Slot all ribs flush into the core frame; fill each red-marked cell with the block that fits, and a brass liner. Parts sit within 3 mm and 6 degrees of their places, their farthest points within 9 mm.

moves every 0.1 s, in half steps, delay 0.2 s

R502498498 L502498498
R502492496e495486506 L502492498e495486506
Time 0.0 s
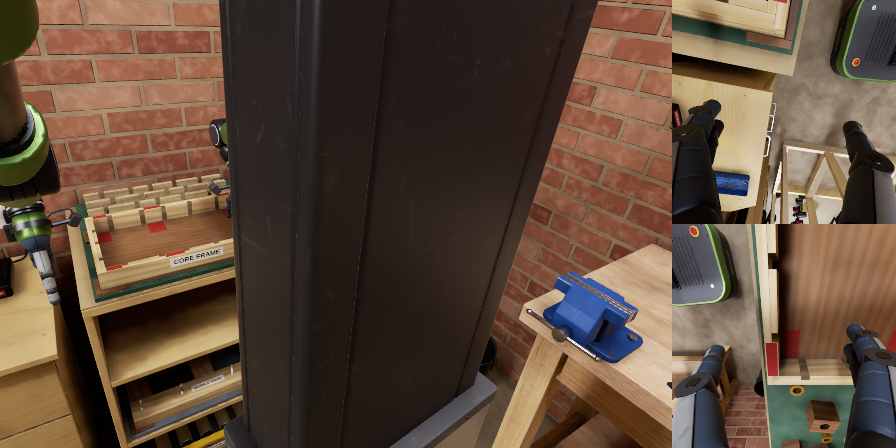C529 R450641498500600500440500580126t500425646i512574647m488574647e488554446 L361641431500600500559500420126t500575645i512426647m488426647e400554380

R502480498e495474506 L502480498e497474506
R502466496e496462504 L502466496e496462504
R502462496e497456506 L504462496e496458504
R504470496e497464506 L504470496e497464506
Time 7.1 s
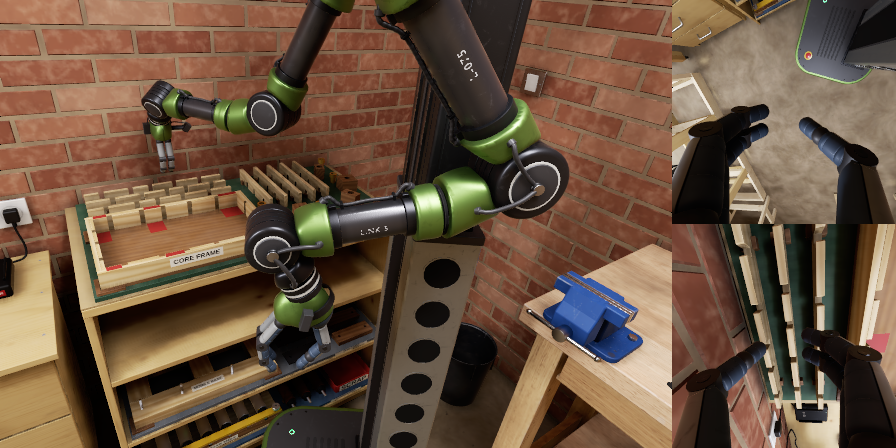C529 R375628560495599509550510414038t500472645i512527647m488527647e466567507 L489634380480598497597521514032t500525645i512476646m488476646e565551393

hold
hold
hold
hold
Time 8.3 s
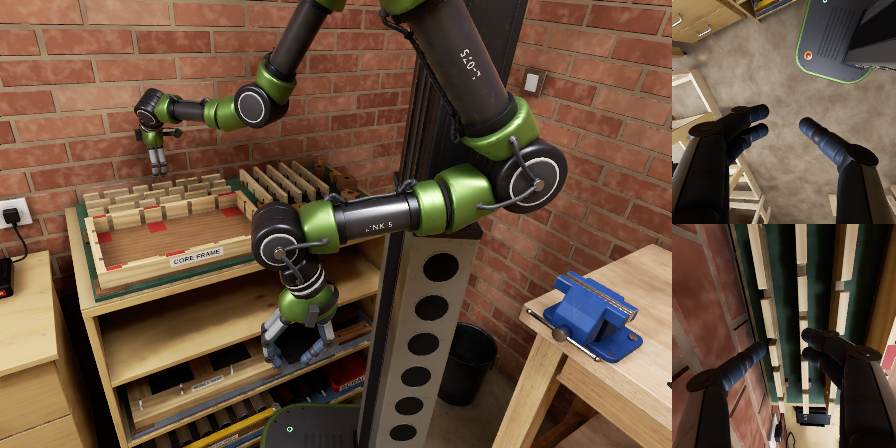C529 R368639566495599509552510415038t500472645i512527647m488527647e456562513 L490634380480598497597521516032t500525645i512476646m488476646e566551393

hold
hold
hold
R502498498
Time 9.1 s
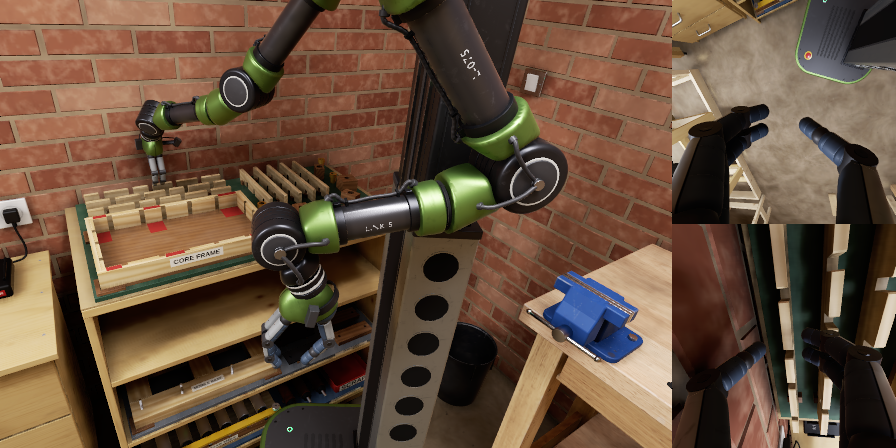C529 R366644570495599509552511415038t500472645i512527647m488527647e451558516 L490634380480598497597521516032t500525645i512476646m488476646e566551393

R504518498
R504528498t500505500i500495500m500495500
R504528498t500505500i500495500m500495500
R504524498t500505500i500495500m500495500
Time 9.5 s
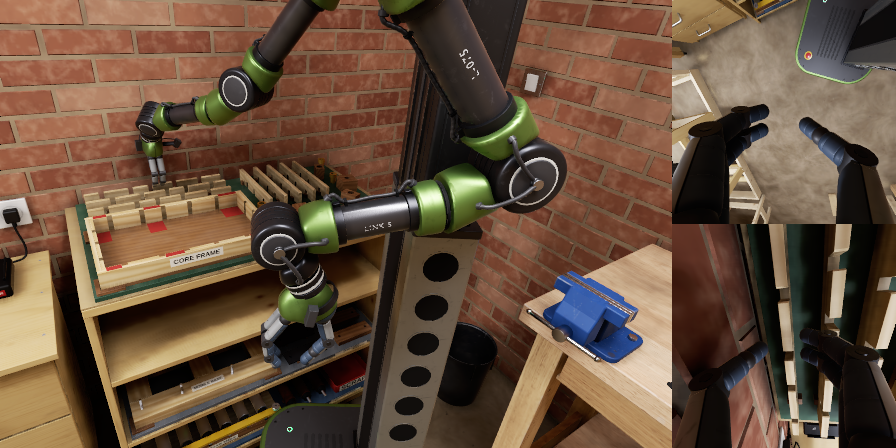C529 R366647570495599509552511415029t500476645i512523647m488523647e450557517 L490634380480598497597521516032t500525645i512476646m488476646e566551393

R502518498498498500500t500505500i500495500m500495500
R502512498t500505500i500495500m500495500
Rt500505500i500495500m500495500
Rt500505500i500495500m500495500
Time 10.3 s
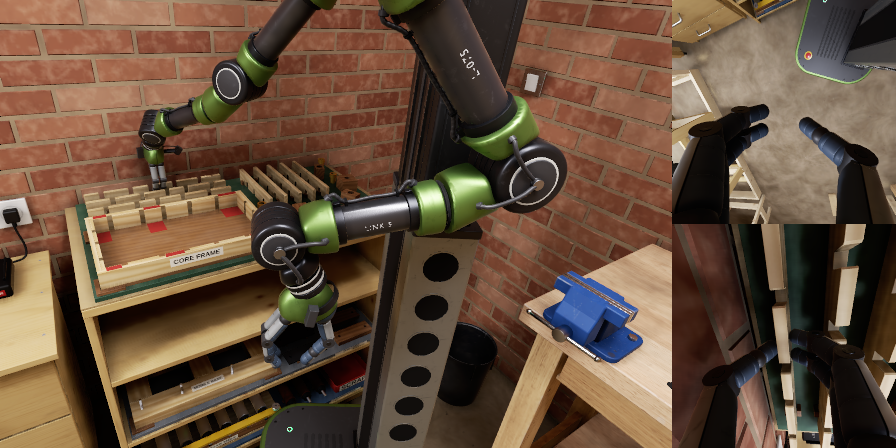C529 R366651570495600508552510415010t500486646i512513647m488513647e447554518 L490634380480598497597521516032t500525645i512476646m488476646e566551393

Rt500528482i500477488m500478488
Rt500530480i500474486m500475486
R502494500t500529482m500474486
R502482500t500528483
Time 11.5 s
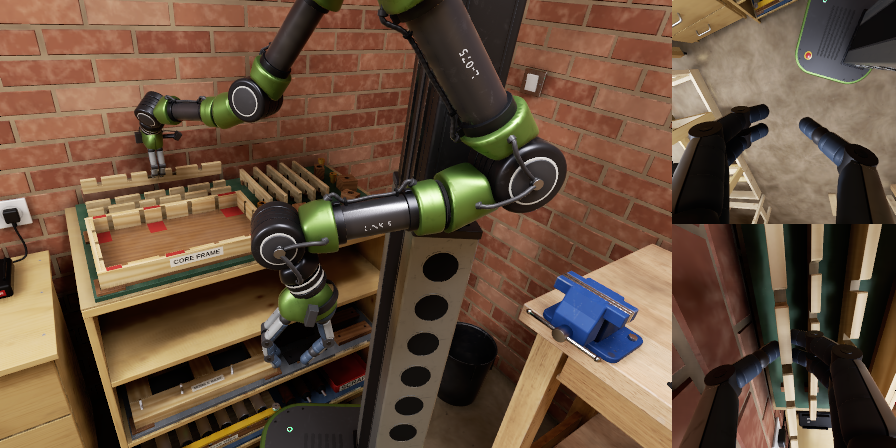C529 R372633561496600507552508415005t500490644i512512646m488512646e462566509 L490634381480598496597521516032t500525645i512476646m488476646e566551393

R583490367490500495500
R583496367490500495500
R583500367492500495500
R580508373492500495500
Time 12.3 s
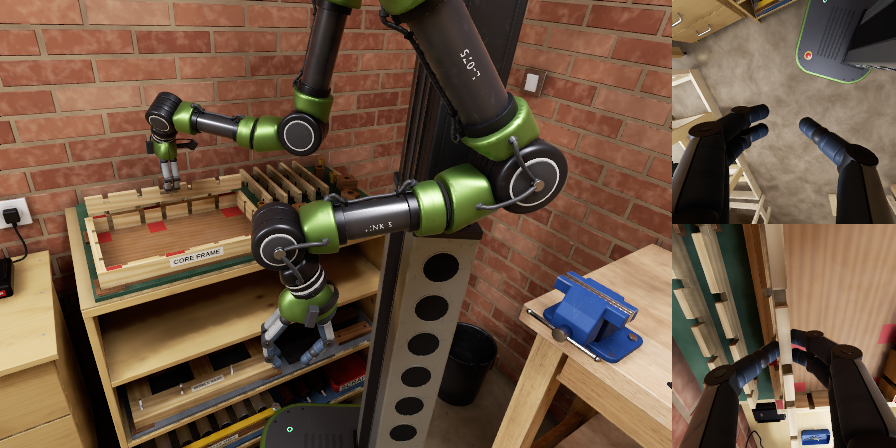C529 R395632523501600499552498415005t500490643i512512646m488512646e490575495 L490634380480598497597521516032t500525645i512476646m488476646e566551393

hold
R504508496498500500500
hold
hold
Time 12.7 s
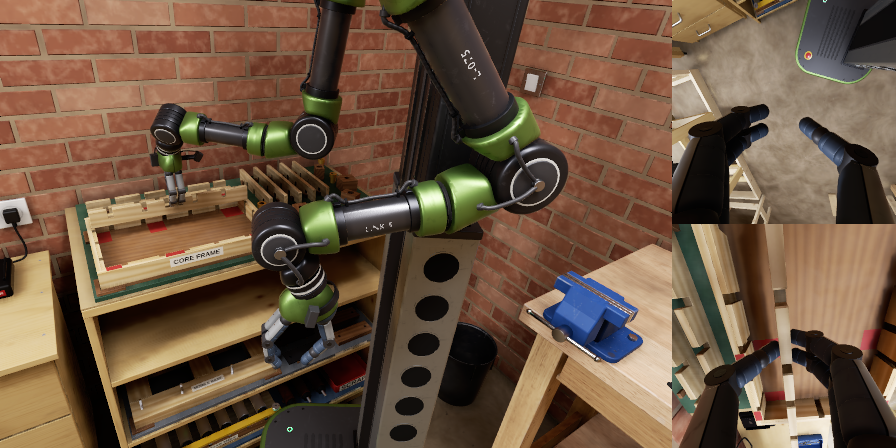C529 R399636517502600498552497415005t500490644i512512646m488512646e493575494 L490634380480598497597521516032t500525645i512476646m488476646e566551393

hold
R500500500498500498500
R498504500496498496500
R498508502
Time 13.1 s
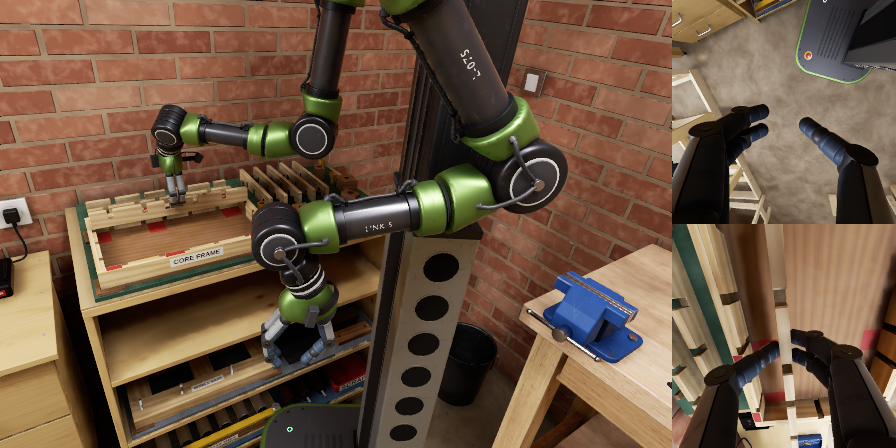C529 R399636517502600497552497415005t500490644i512512646m488512646e493575494 L490634380480598497597521516032t500525645i512476646m488476646e566551393

R500510500
R502512500
R502514500
R502520500
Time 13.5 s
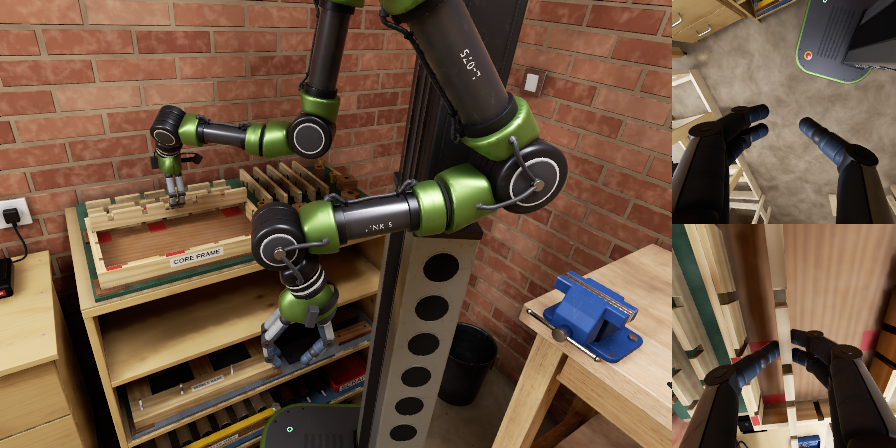C529 R398638517503600495553494415005t500490644i512512646m488512646e491575494 L490634380480598497597521516032t500525645i512476646m488476646e566551393

R502530500
R504540500
R502548500t500526485i500472485m500473485
R502552500
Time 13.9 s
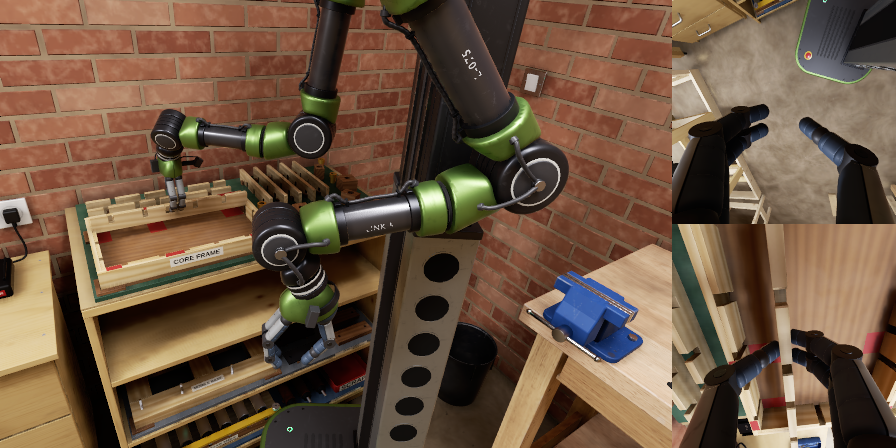C529 R398641517503600496553495415005t500490643i512512646m488512646e491575494 L490634380480598497597521516032t500525645i512476646m488476646e566551393

R500552500
R502548500
R502540500
R504532500
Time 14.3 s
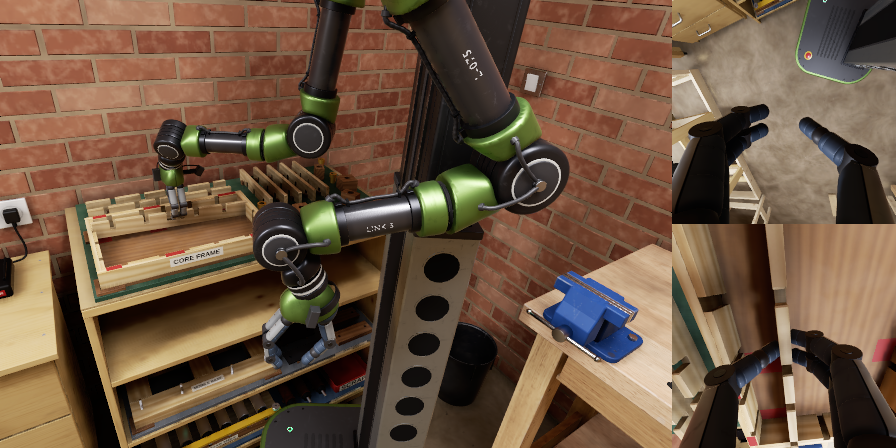C529 R398648517503600495553495415005t500490643i512512646m488512646e490575494 L490634380480598497597521516032t500525645i512476646m488476646e566551393

hold
R504514502
R502504500t500528483i500474487m500475488
R502502500
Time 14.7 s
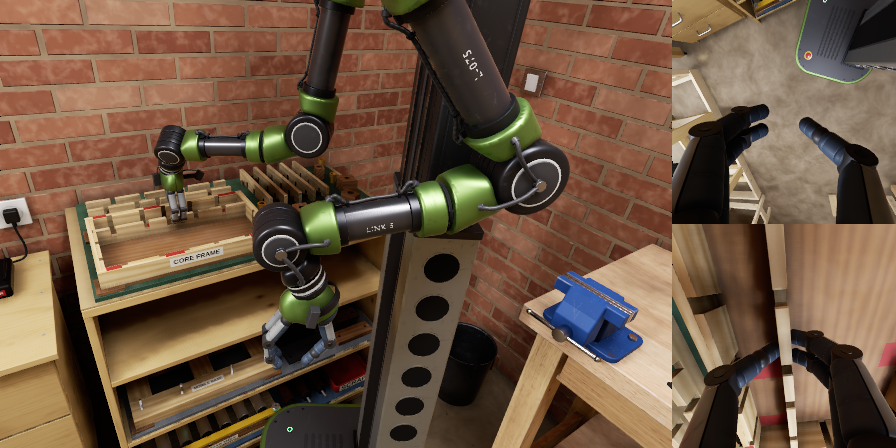C529 R398649517502600496553495415005t500490643i512512646m488512646e490575494 L490634380480598497597521516032t500525645i512476646m488476646e566551393

hold
hold
hold
Rt500522488i500480491m500480491
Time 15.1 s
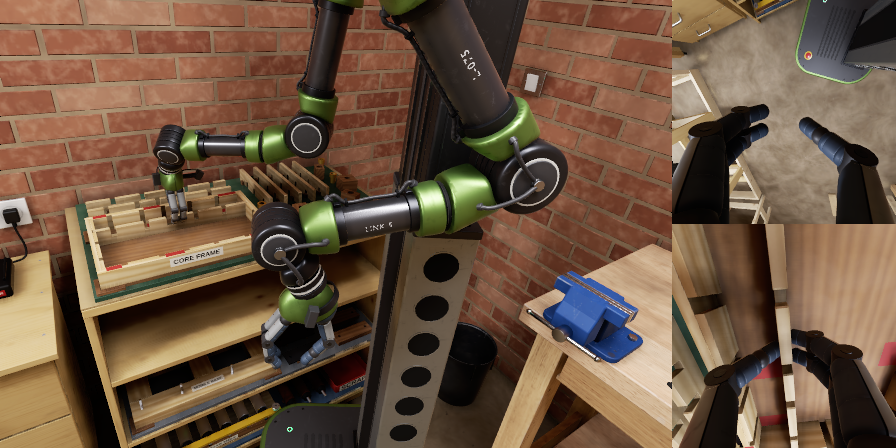C529 R398649517503600495553494415005t500490643i512512646m488512646e490575494 L490634380480598497597521516032t500525645i512476646m488476646e566551393

R502500500t500508497i500493498m500493498
R502494500t500499500i500501500m500501500
R502482502t500498500i500502500m500502500
R500458506t500497500i500503500m500503500
R493436517t500497499i500504499m500504499
R474434544502502502500t500487501i500513499m500512499
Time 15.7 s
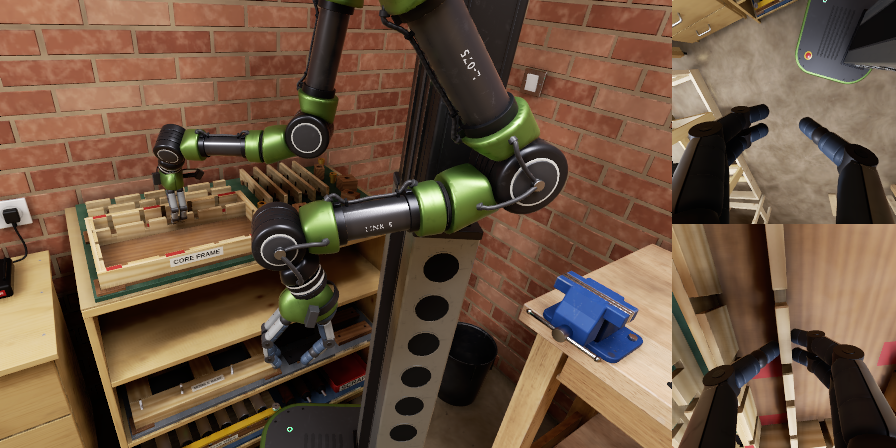C529 R398647517503600495553494415011t500487644i512516647m488515647e490575494 L490634380480598497597521516032t500525645i512476646m488476646e566551393

R452448576t500487502m500512500
R434468604504500504500t500489501i500509500m500509500
R428486618506500503500
R429504616506500503500t500497500m500501500
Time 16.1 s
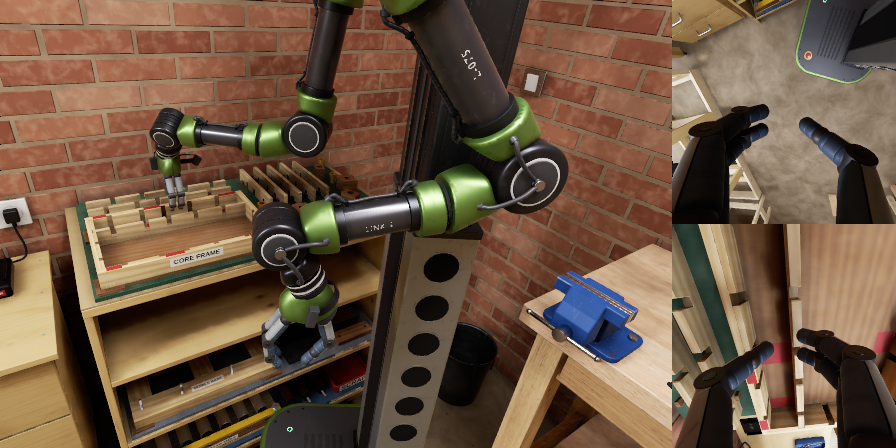C529 R392638527502600496552496415035t500475645i512527646m488526646e484574497 L490634380480598497597521516032t500525645i512476646m488476646e566551393

R437514606506500503500
R456528576
R476536544
R492530519
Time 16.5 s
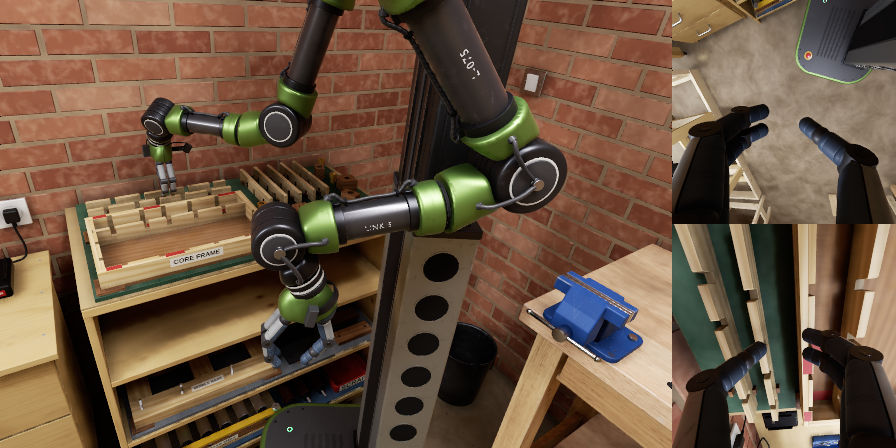C529 R381640545501600499553499415038t500472645i512528646m488527646e471570503 L490634380480598497597521516032t500525645i512476646m488476646e566551393

hold
hold
hold
hold
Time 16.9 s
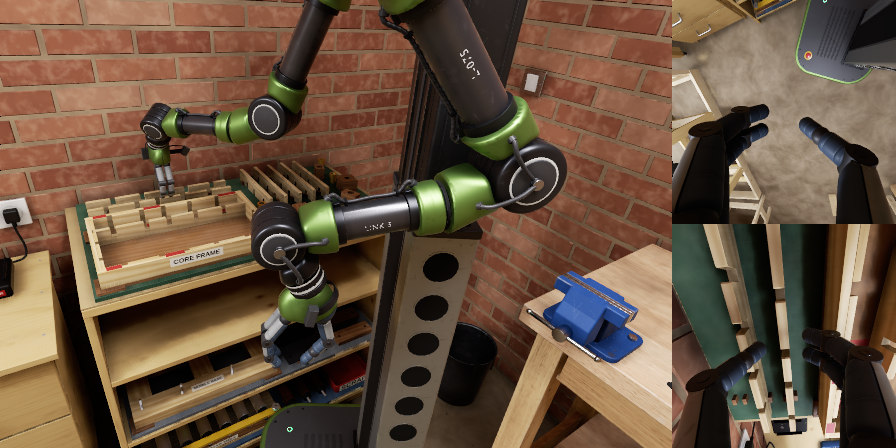C529 R380644547500600499553499415038t500472645i512528646m488527646e469569504 L490634380480598497597521516032t500525645i512476646m488476646e566551393

R502510500t500504500i500496500m500496500
R502520500
R502528500t500504500i500496500m500496500
R502530498500500502500t500504500i500496500m500496500
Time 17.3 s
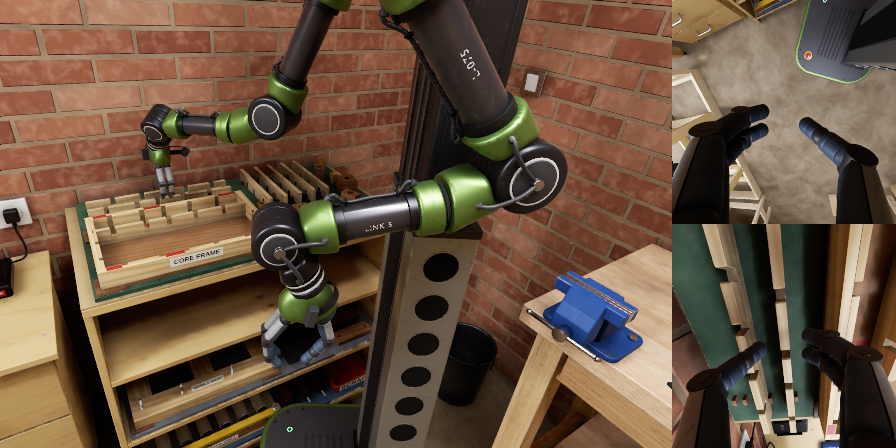C529 R380646547500600500553500415032t500475645i512525646m488524646e468569505 L490634380480598497597521516032t500525645i512476646m488476646e566551393

R502526498t500504500i500496500m500496500
R502522498t500504500i500496500m500496500
Rt500504500i500496500m500496500
Rt500504500i500496500m500496500
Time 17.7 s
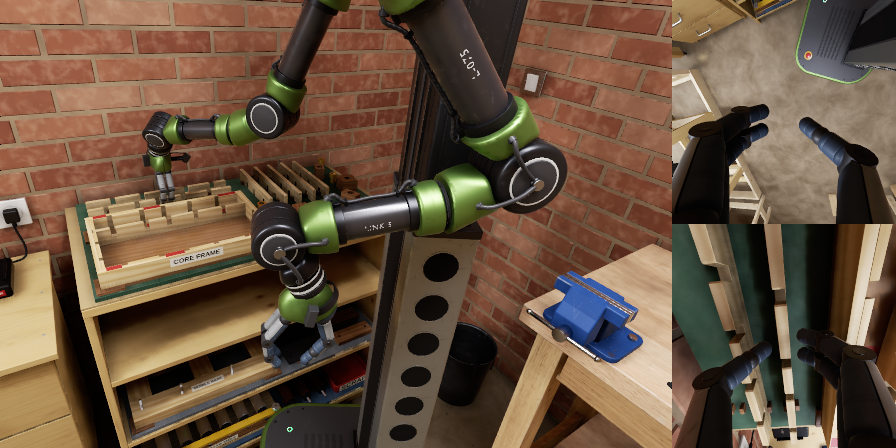C529 R380650547500600500553500415025t500479645i512521646m488520646e467569505 L490634380480598497597521516032t500525645i512476646m488476646e566551393

Rt500504500i500496500m500496500
Rt500504500i500496500m500496500
Rt500504500i500496500m500496500
Rt500504500i500496500m500496500
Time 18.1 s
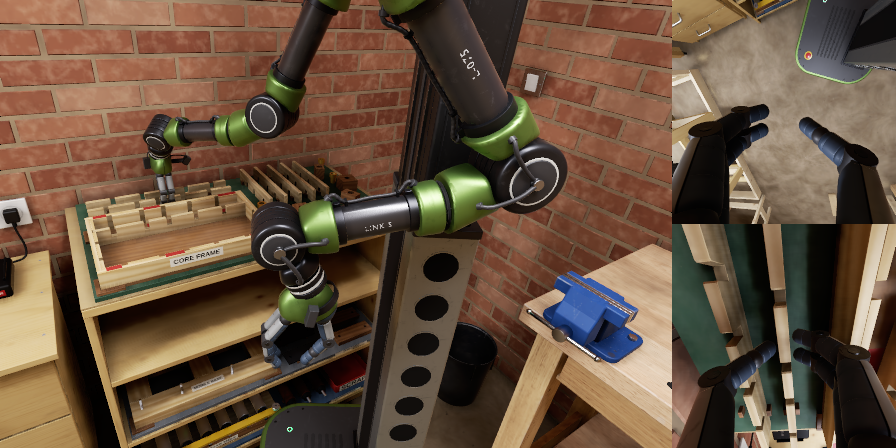C529 R380650547500600500553500415014t500484645i512516646m488515646e467569505 L490634380480598497597521516032t500525645i512476646m488476646e566551393

Rt500504500i500496500m500496500
Rt500502500i500496500m500496500
Rt500505498i500496499m500496499
R502498500t500517491i500487494m500487494
R502486500t500528483i500479489m500479489
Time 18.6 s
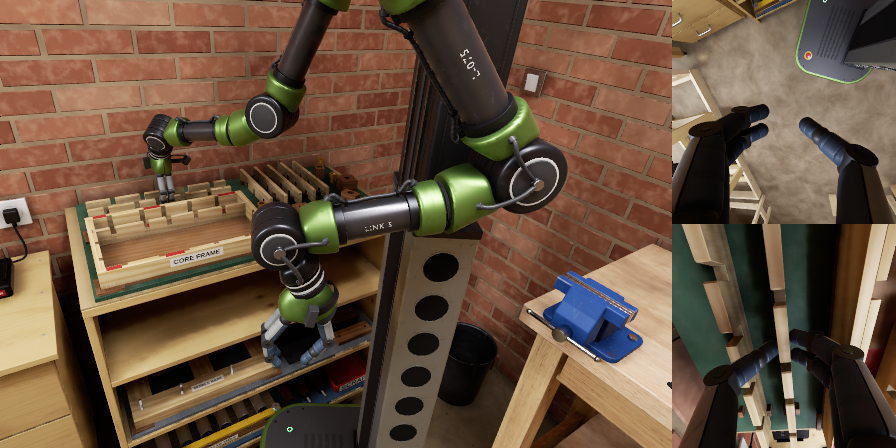C529 R380650547500600500553500415009t500486646i512513647m488513647e467569505 L490634380480598497597521516032t500525645i512476646m488476646e566551393

R502470498t500530481i500476487m500475487
R505440494i500476487
R511414483500500498500
R528402455496500498500t500528483m500475487
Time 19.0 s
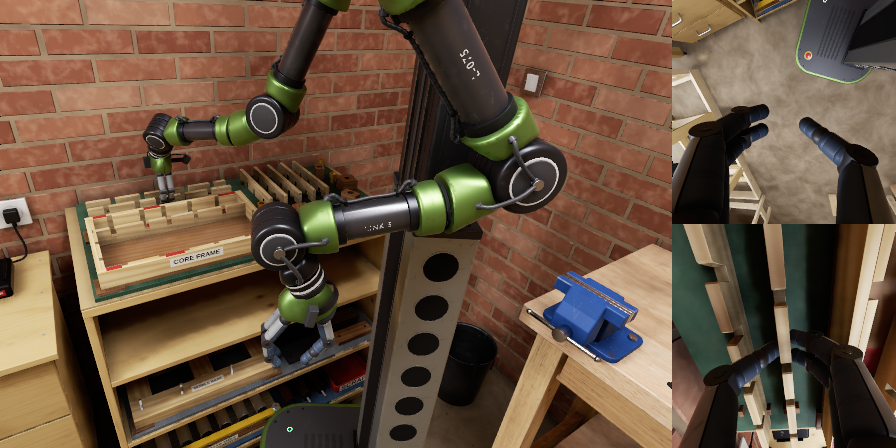C529 R380648547500600500553500415005t500489644i512512646m488512646e469569504 L490634380480598497597521516032t500525645i512476646m488476646e566551393

R546406426494500497500
R565432394492500495500
R576458377492500495500
R583480367492500495500
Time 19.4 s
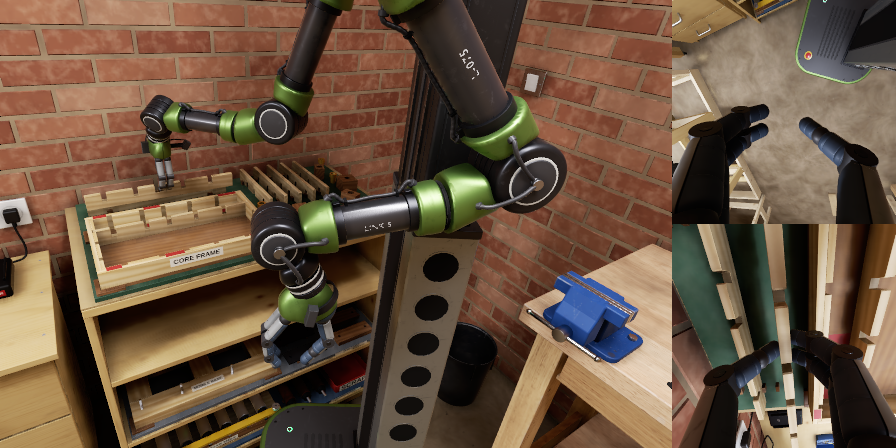C529 R384634540501600498552498415005t500489643i512512646m488512646e477573500 L490634380480598496597521516032t500525645i512476646m488476646e566551393

R585494366492500495500
R582504373492500495500
R575514383494500495500
R557526411
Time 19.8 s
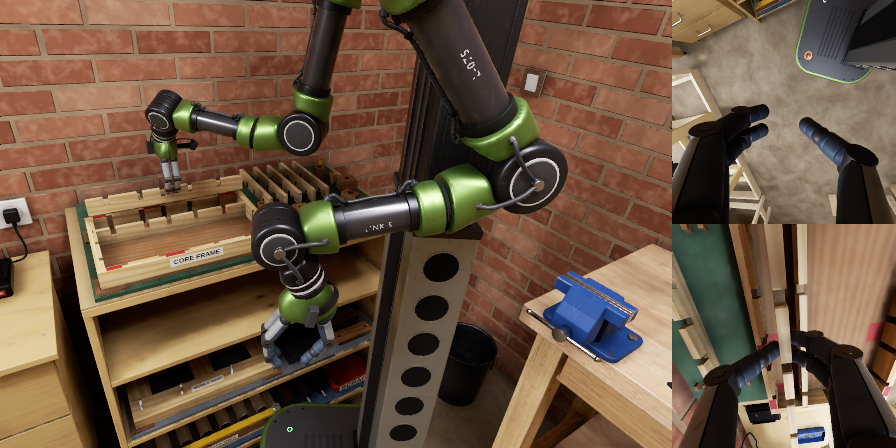C529 R399630517503600493552492415005t500489643i512512646m488512646e492575494 L490634380480598497597521516032t500525645i512476646m488476646e566551393

R537536441496500496500
R519530468
hold
hold
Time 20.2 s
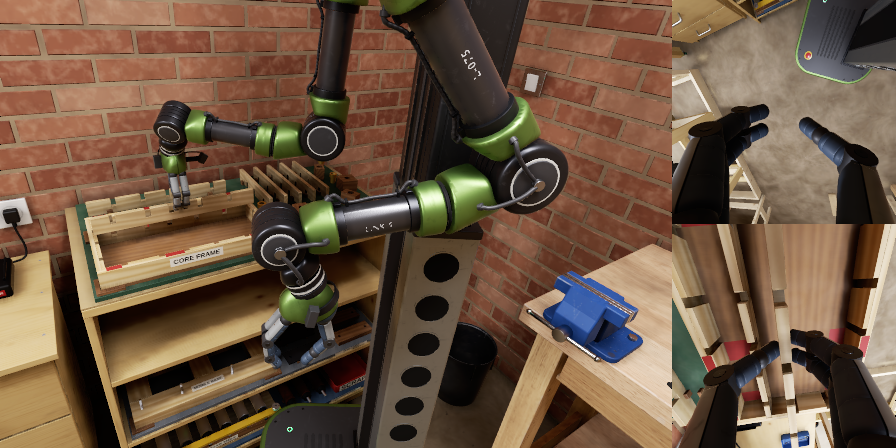C529 R406634505505600492552490415005t500489643i512512646m488512646e499576493 L490634380480598497597521516032t500525645i512476646m488476646e566551393

hold
hold
hold
R500502500500500502500
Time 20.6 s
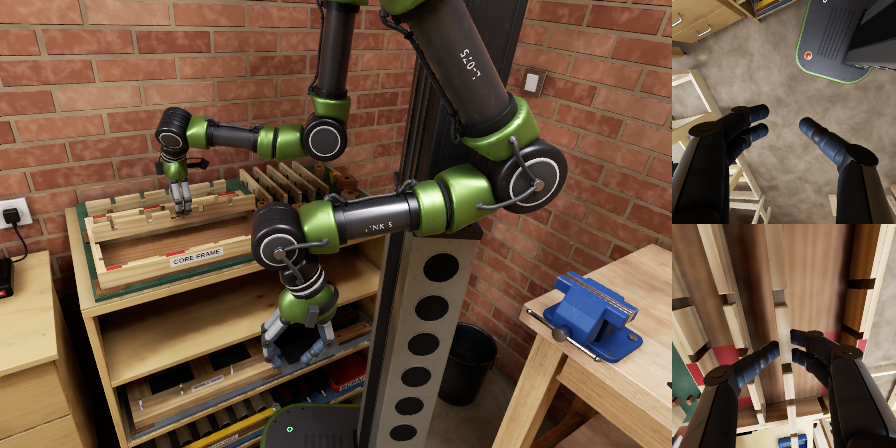C529 R407636504506599491552489415005t500489643i512512646m488512646e499576493 L490634380480598497597521516032t500525645i512476646m488476646e566551393

R500504500
R502506500t500527484i500475487m500475486
R502508500500500502500
R502512500
R502516500
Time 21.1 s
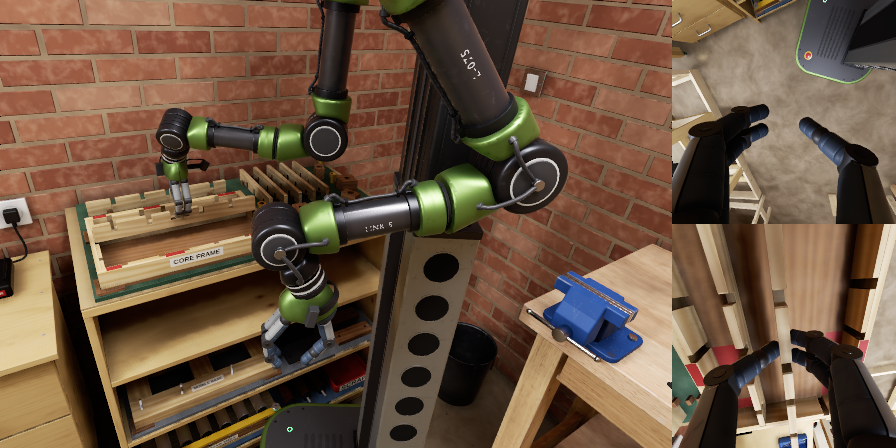C529 R407637504505599491552490415005t500489643i512512646m488512646e499576493 L490634380480598497597521516032t500525645i512476646m488476646e566551393

R502522500
R502528500
R502540500
R502548500
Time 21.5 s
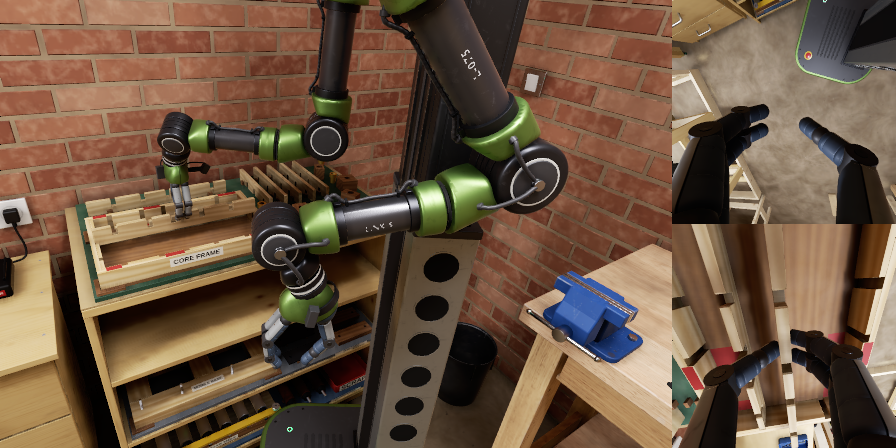C529 R406640504504599491552490415005t500490643i512512646m488512646e499576493 L490634380480598497597521516032t500525645i512476646m488476646e566551393

R502552500
R502550502
R504544502
R504538502
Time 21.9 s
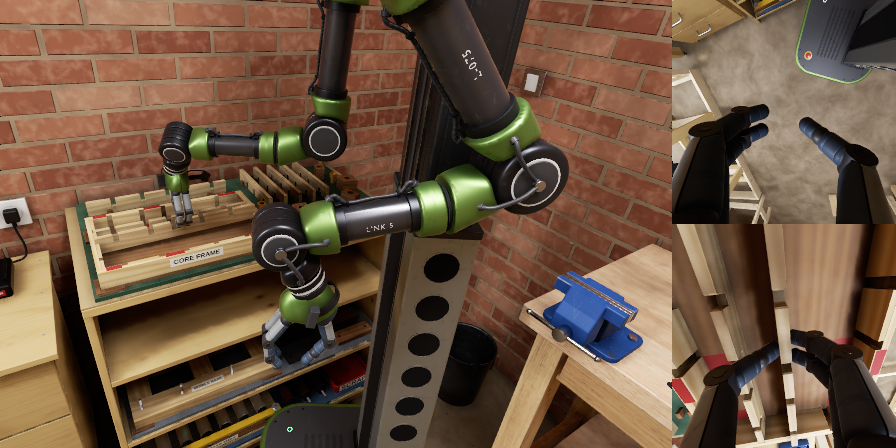C529 R407647504504599491552490415005t500490643i512512646m488512646e498576493 L490634380480598497597521516032t500525645i512476646m488476646e566551393

R504530502
hold
R504512500t500528483i500476488m500475488
R502504500
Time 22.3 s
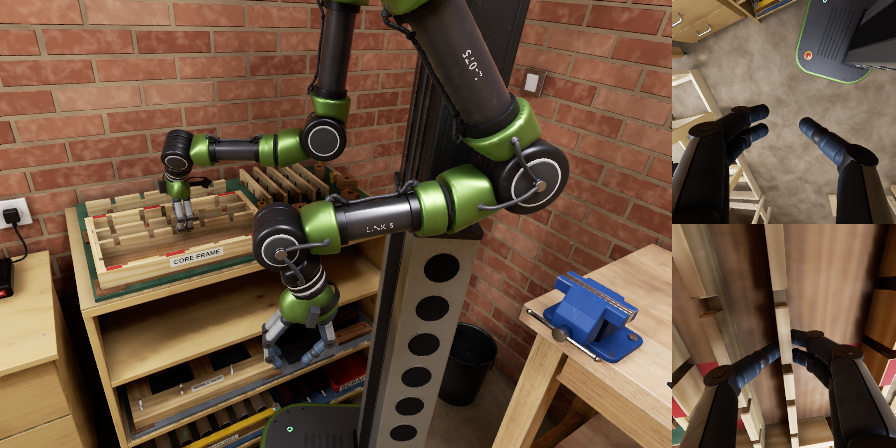C529 R406649504504600491552490415005t500490643i512512646m488512646e498576493 L490634380480598497597521516032t500525645i512476646m488476646e566551393

R502502500
hold
hold
hold
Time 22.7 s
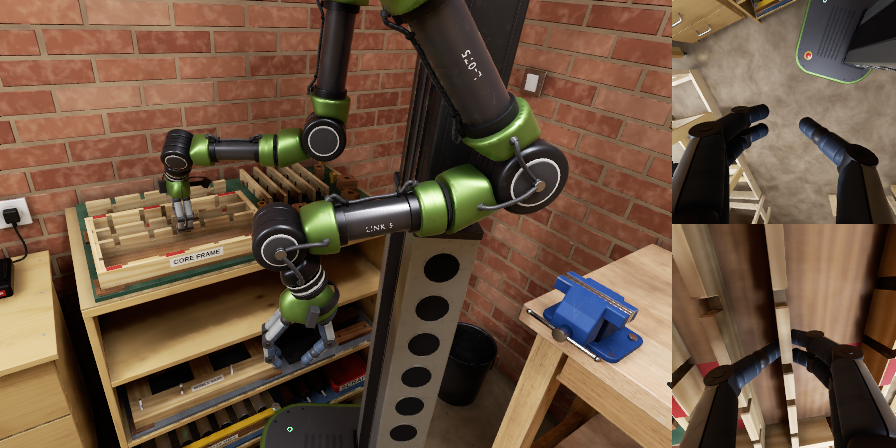C529 R406649504504599491552490415005t500490643i512512646m488512646e498576493 L490634380480598497597521516032t500525645i512476646m488476646e566551393

Rt500521488i500481491m500481491
R502500500t500508497i500493498m500493498
R502492500t500499500i500501500m500501500
R502480502t500498500i500502500m500502500
R497456508t500497500i500503500m500503500
R488434521502500500500t500497500i500504500m500504500
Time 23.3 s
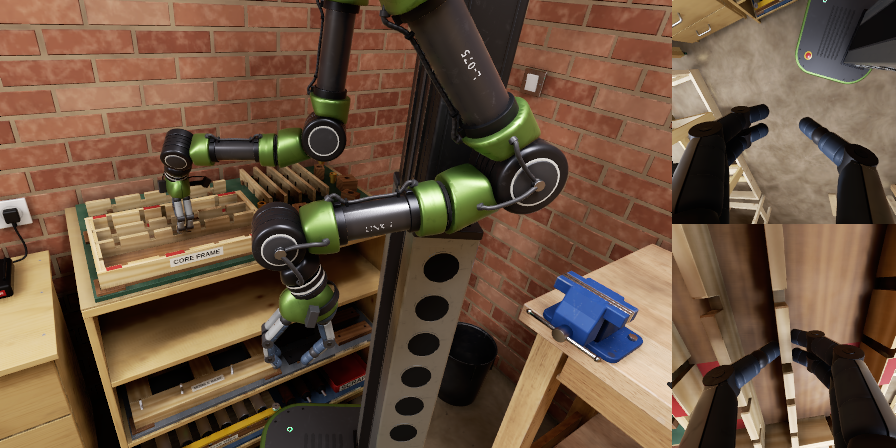C529 R407647504504599491552490415010t500487644i512515646m488515646e498576493 L490634380480598497597521516032t500525645i512476646m488476646e566551393

R466436553504500498500t500487501i500513500m500513500
R443450585508500497500t500487501i500511500m500511500
R427470612510500497500t500489501
R418484625512500495500t500494501
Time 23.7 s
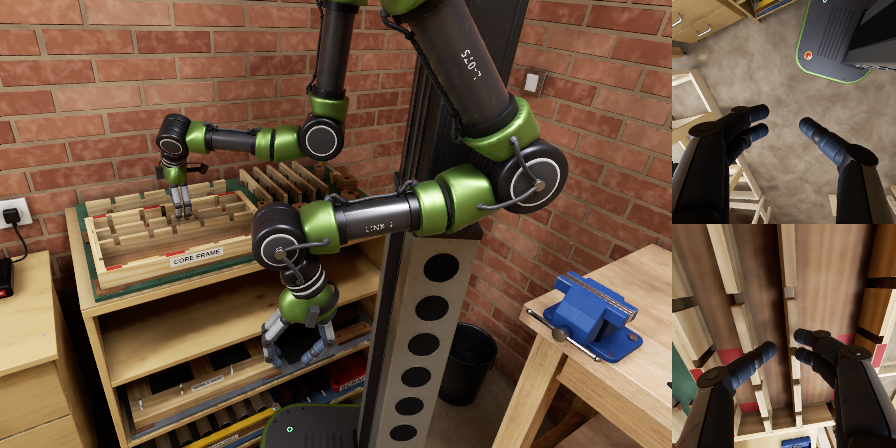C529 R402639511505600492552491415029t500478644i512524647m488524646e494576494 L490634380480598497597521516032t500525645i512476646m488476646e566551393

R416494629512500495500
R416498629514500495500i500501500m500501500
R416498627514500497500
R418500627514500497500
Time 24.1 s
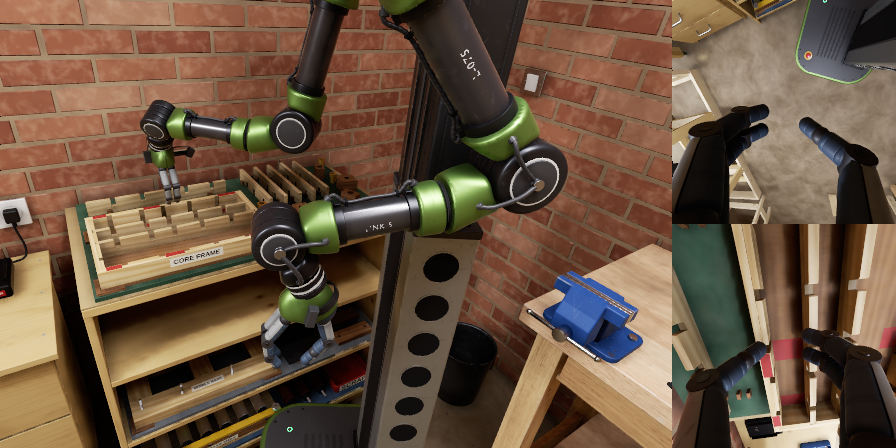C529 R389637531508600498552494415038t500472645i512527647m488527646e477573498 L490634380480598497597521516032t500525645i512476646m488476646e566551393

R422506621512500497500
R431514610510500497500
R449528581
R470536549
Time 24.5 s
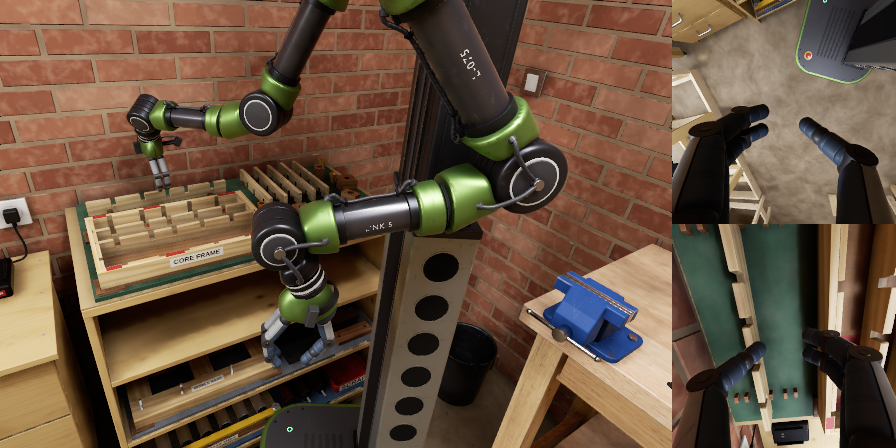C529 R375639553511599505552498414039t500472645i512527647m488527646e459565507 L490634380480598497597521516032t500525645i512476646m488476646e566551393

R488530521
hold
hold
hold
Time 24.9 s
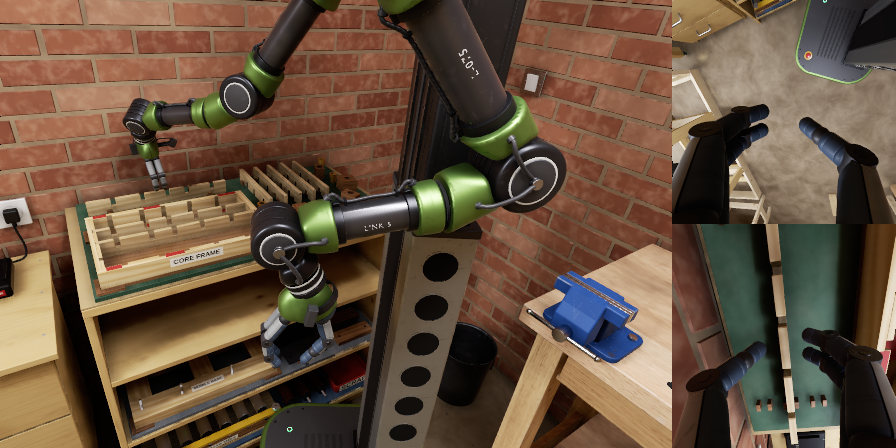C529 R372643558511599506552499415039t500472645i512527647m488527646e452560511 L490634380480598497597521516032t500525645i512476646m488476646e566551393

hold
hold
hold
R502510500t500504500i500496500m500496500
R504522500i500495500m500495500
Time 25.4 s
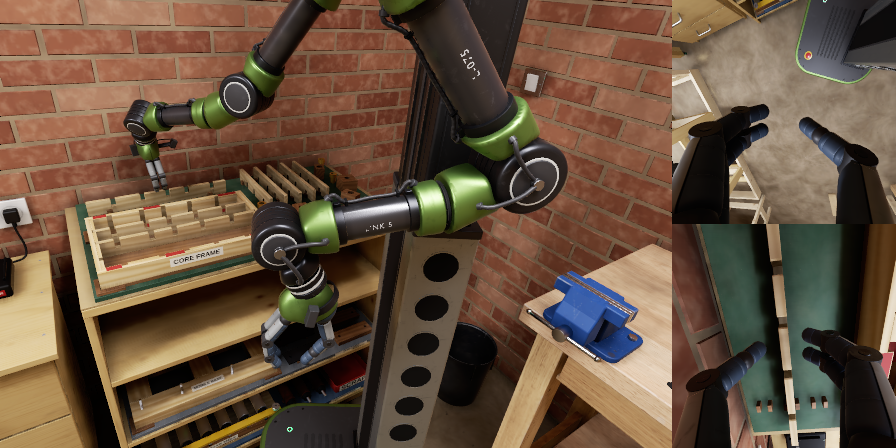C529 R372643558511599506552499415039t500472645i512527647m488527646e452560511 L490634380480598497597521516032t500525645i512476646m488476646e566551393

R504530500t500505500i500495500
R504532500502498500500t500504500i500495500m500495500
R502528498t500504500i500495500m500495500
R502520498t500504500i500495500m500495500
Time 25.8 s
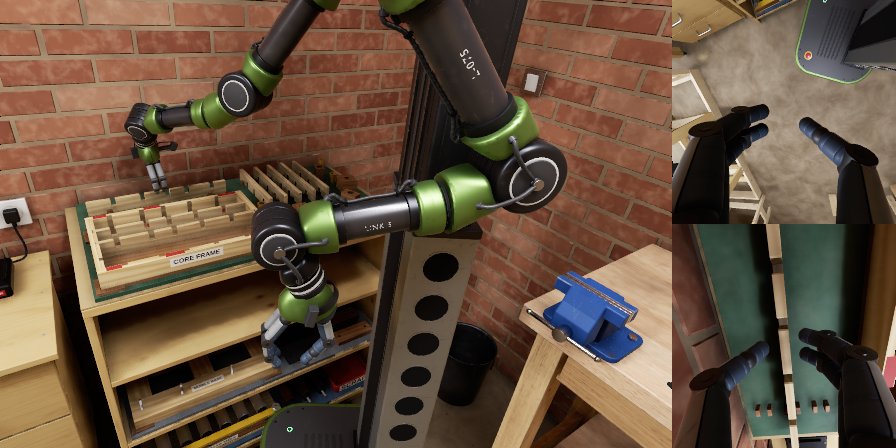C529 R372647558511599506552499414030t500476645i512523647m488523646e450558512 L490634380480598497597521516032t500525645i512476646m488476646e566551393

R502512498500500502500t500504500i500495500m500495500
Rt500504500i500495500m500495500
Rt500504500i500495500m500495500
Rt500504500i500495500m500495500
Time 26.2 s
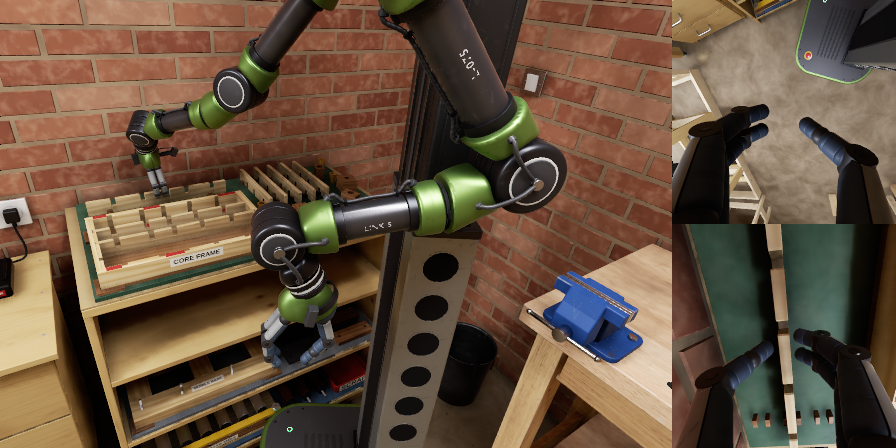C529 R372651558510599506552500415018t500482645i512516647m488517646e448557512 L490634380480598497597521516032t500525645i512476646m488476646e566551393

Rt500504500i500495500m500495500
Rt500504500i500495500m500495500
Rt500499500i500498500m500498500
Rt500511495i500491496m500491496
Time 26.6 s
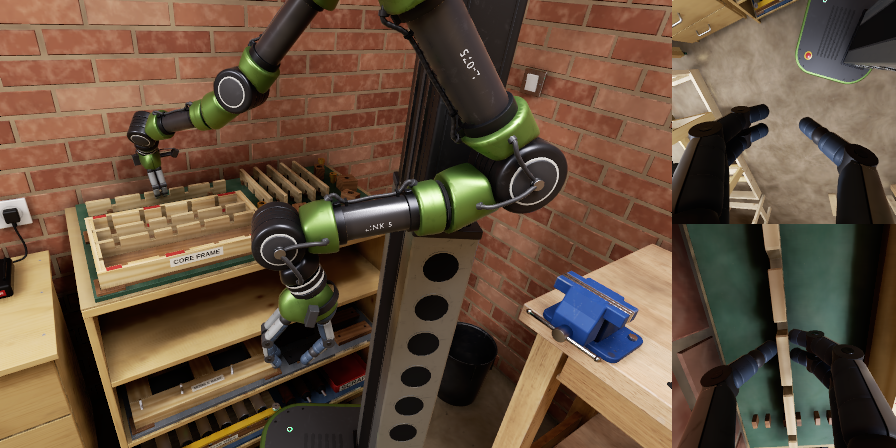C529 R372651558510599506552500415010t500485645i512512647m488512647e449557512 L490634380480598497597521516032t500525645i512476646m488476646e566551393

Rt500523488i500482491m500482491
R502496500t500532480i500475486m500475486
R502482500t500530482
R502464498500502500500i500475487
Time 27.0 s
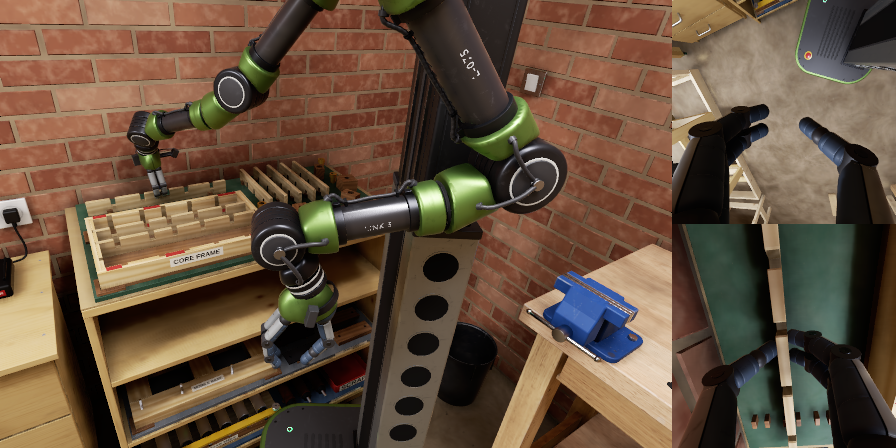C529 R372651558510599506552500415006t500488644i512511646m488511646e449557512 L490634380480598497597521516032t500525645i512476646m488476646e566551393

R505432494500514500500
R511408483500528500500m500475487
R521402468498550500500
R530408453498570498500
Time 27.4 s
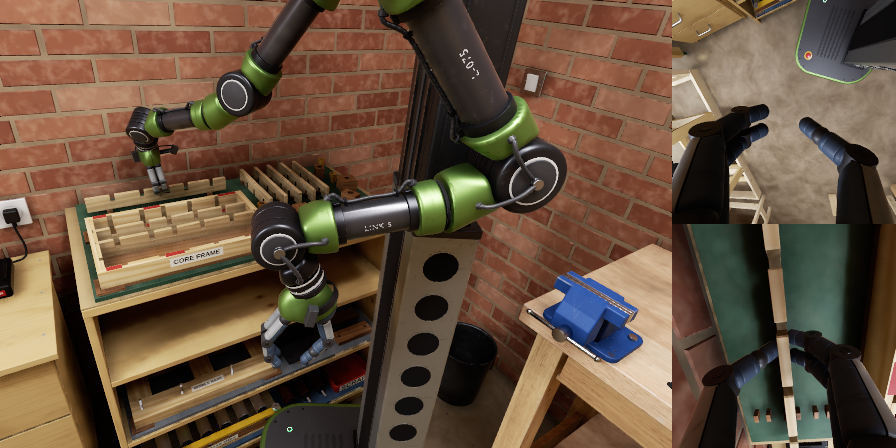C529 R372643557510599506547500412005t500488644i512511646m488511646e452560510 L490634380480598496597521516032t500525645i512476646m488476646e566551393

R538416445498582498500
R539420439498588500500
R543426438497588510500
R545432438498586522500
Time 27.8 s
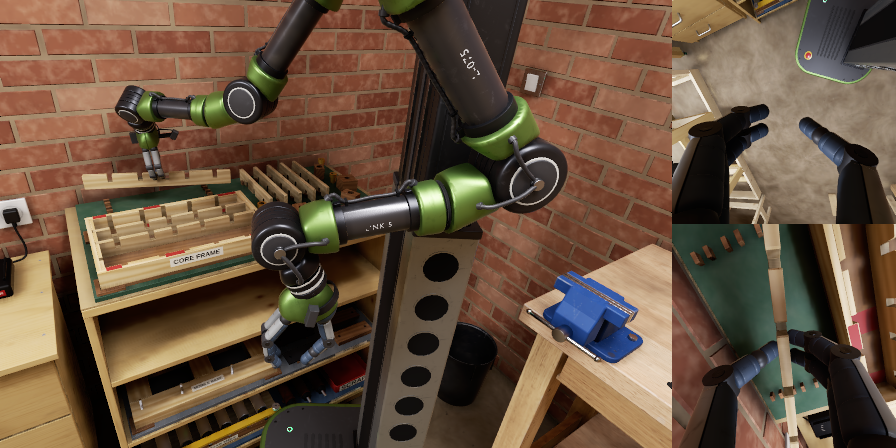C529 R377630550511599500515499401005t500488644i512511646m488511646e455562507 L490634380480598496597521516032t500525645i512476646m488476646e566551393

R547444440497580538500
R545456442498574548500
R545470444495572555500
R543478444489570555500
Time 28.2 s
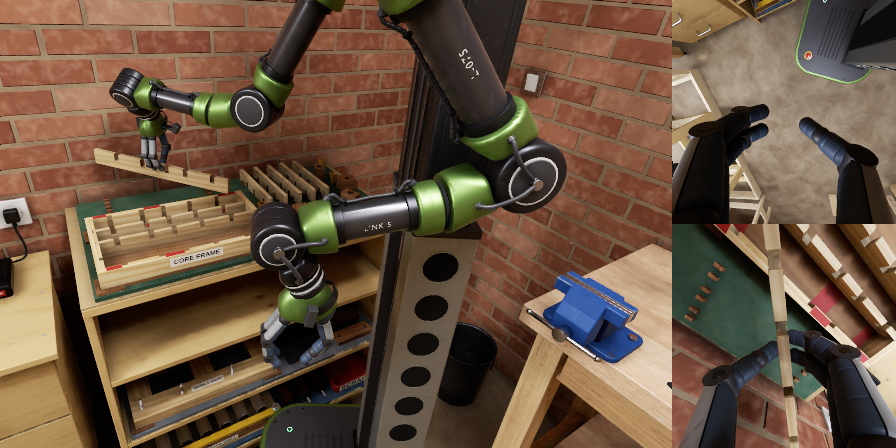C529 R383620541496600497469496405005t500488644i512511646m488511646e465568503 L490634380480598496597521516032t500525645i512476646m488476646e566551393

R545488444482572552500
R545494440476572546500
R545498438469574539500
R547502436462576531500
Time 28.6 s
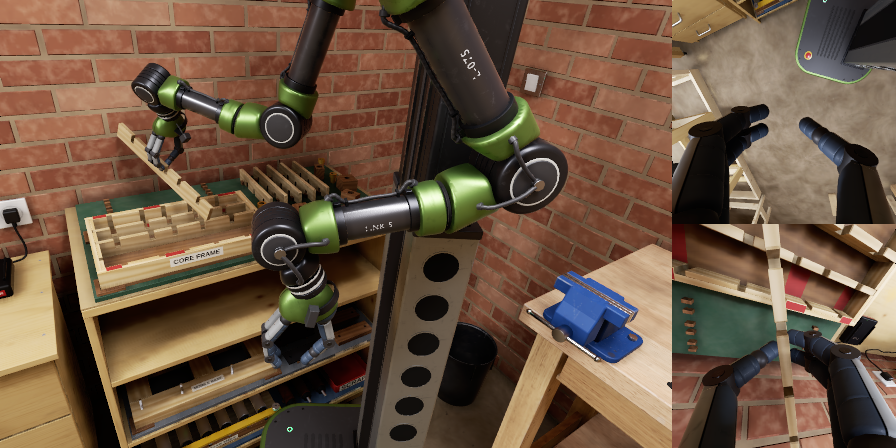C529 R390617530462593499436473428005t500488644i512511646m488511646e482574498 L490634380480598497597521516032t500525645i512476646m488476646e566551393

R547506434458576526500
R547512434455576520500
R546520432453576516500
R544526432453578514500t500528484i500474486m500475486
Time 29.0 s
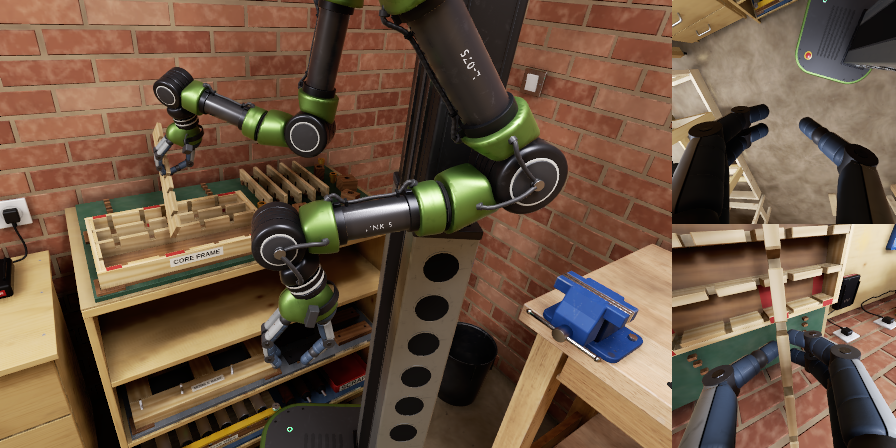C529 R396617521448586499421452462005t500488644i512511646m488511646e494576495 L490634380480598497597521516032t500525645i512476646m488476646e566551393

R544528432453578510500
R544528432452578506500
R545522434452578500500
R545516434452578496500
